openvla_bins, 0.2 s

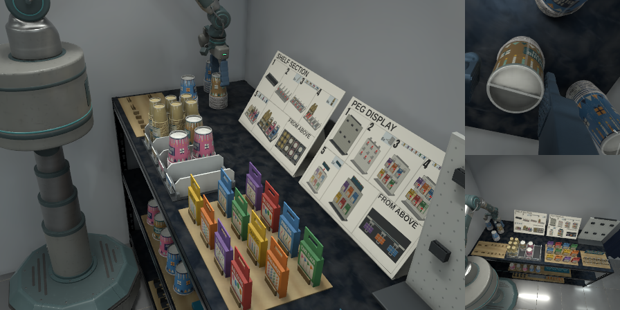R -70 -316 1784, -8 80 59, -49 -54 68, 70. Base. Camera 746, 2 -86 -51

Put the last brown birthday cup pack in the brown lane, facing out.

128 128 128 128 128 128 159 128 128 128
